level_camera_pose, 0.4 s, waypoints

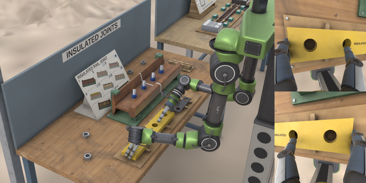R 160 1363 1869, -41 91 -5, 43 23 87, 126, tips 0 -75 145, 12 84 142, -12 84 142. L 0 1362 1601, -16 91 39, 57 -24 79, 126, tips 0 75 145, 12 -84 142, -12 -84 142. Base. Camera 1415, 0 54 84, 100 0 0
R540841717459591495543523587126t500500500i500500500m500500500 L500841650484591539557476579126t500500500i500500500m500500500 B500500500

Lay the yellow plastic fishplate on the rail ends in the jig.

R540839716459591495542524587125i500476509m500475510 L501839651485590540557475578125i500524508m500525509
